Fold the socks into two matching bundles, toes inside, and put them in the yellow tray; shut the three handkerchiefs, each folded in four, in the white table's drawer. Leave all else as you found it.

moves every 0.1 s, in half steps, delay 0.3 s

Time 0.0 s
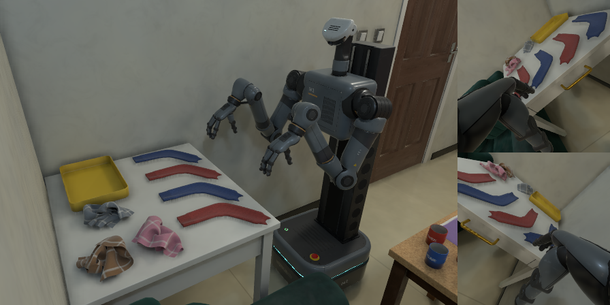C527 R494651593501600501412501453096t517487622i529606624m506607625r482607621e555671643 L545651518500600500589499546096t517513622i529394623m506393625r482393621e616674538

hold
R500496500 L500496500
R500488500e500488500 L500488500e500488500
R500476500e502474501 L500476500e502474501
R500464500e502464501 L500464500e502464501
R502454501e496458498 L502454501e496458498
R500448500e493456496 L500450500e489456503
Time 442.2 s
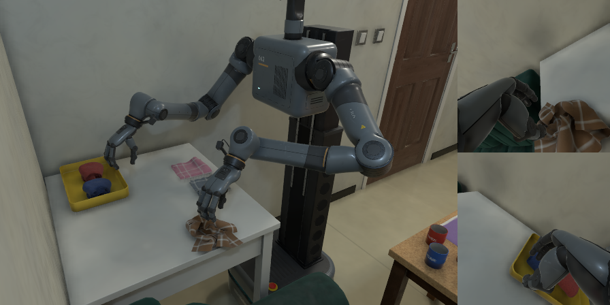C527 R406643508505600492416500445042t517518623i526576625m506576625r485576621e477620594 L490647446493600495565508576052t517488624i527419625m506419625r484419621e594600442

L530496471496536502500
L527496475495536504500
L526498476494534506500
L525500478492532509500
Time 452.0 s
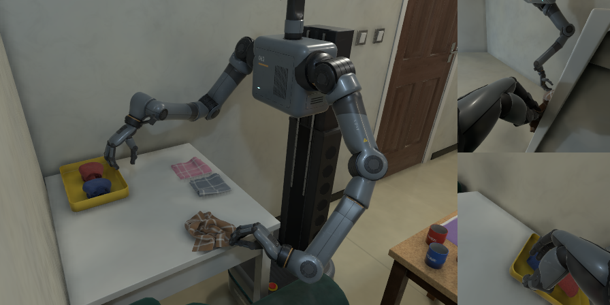C527 R407643508505599492416500445042t517518623i526576625m506576625r485576621e478620594 L507670440412542523528584453000t513456623i524451625m506448626r487453620e603618462

R527492475481500488500 L494440501490492478500
R532492468478500486500 L490450505492488474500
R535496463479498485500 L485460502492484474500
R535496458479498485500 L483464501492484474500
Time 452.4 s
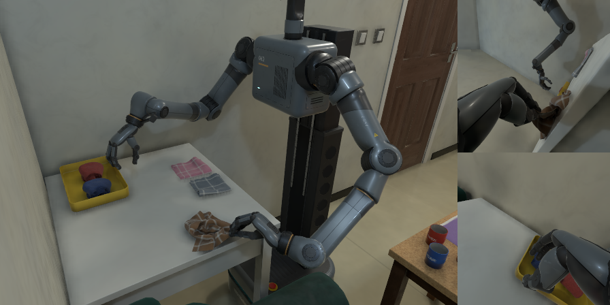C527 R410641505510598485417500445042t517518623i526576625m506576625r485576621e479621593 L506660439415550518535578448000t513456623i524451625m506447626r487453620e612612461

R535496458479498485500 L478462501492486474500t512469482
R536498461479498485500 L475458499494486475500t512473484i499512493
R533500469480498487500 L472456504495482478500
R528500477481500488500e515508507 L469452500497480482500
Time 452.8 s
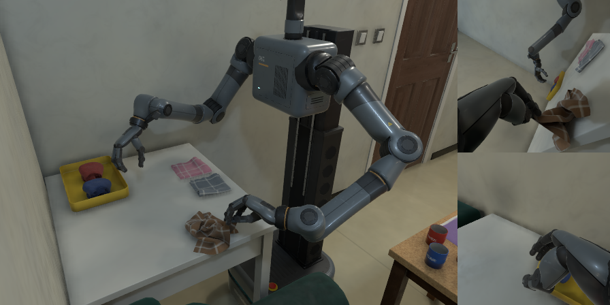C527 R419640495522592468417501444042t517518623i526576625m506576625r485576621e484624589 L503650439428569505557564448000t510447619i523462620m506441629r487452620e623600457

R531498480484500488500e504504517 L472450499502476485500
R534498479486498489500e507506511 L475448494506472490500
R536498480485498491500e516508505 L474446493507470493500
R536500484485498491500e513506513 L469444493505472491500
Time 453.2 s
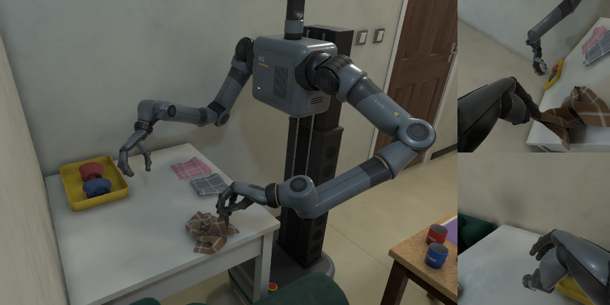C527 R426639489531584455417500444042t517518623i526576625m506576625r485576621e487626590 L497640439440580494573552456000t511446619i523462620m506440629r487452620e623588450

R533500488486498489500e506504520 L465442492505472491500
R531500488487498490500e509506515 L464444494507472493500
R531502488487498490500 L465446495507470493500
R531500488486498489500 L468448494505470491500m500523488
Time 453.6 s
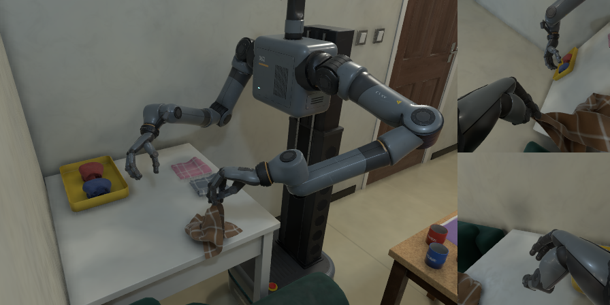C527 R433639484537577448418500442042t517518623i526576625m506576625r485576621e490627592 L492630437447584486584548473000t510446619i523462620m506440629r487452620e621579444

R527500491485500491500e516506508 L471450494505472491500
R522500490486500492500e509504512 L474452493504472493500
R521500489491498492500e501502510 L476458497501470494500
R521502489493498493500e500500507 L479462499497470493500
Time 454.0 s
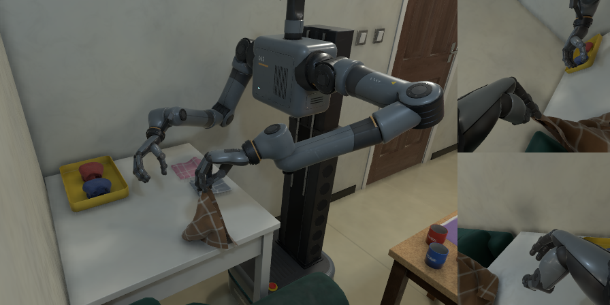C527 R441638481544567440419500441042t517518623i526576625m506576625r485576621e494629594 L484617435458589479591542498000t510446619i523462620m506440629r487452620e610558436

R519502488493500496500e507502504 L479464499495470492500
R518500490493500496500 L478464501495470492500
R518500490493500496500 L478464501494470494500
R518500490493500496500 L478464501494470494500
